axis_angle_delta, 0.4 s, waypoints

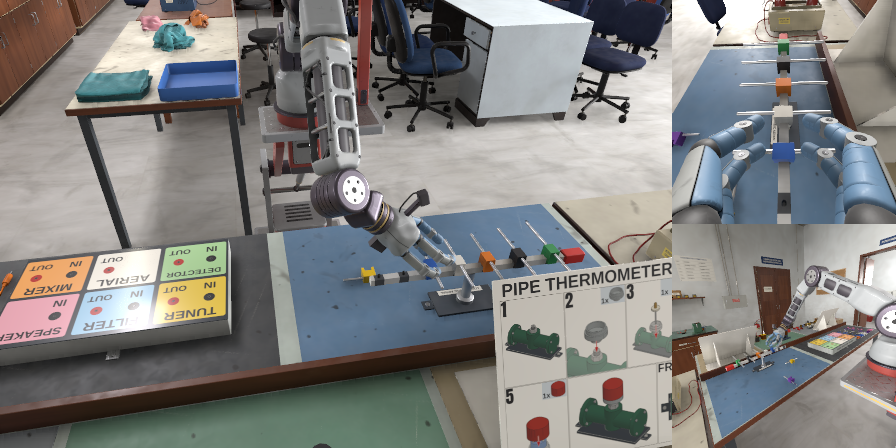R 847 174 97, -2 76 -65, 100 1 -1, 41, tips 18 -29 146, 18 29 146, -18 27 145, -18 -30 146. Base. Camera 1507 -143 681, -80 14 -59, 18 98 0

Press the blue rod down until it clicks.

position: -0.2 -0.2 0.4; rotation: -0.45 0.87 -0.18 0.5; gripper: 4.1; thumb: 0.0 0.1 0.0; index: 0.0 -0.1 0.0; middle: 0.0 0.4 0.2; ring: 0.0 0.3 0.1
base: 0.0 -0.1 0.0
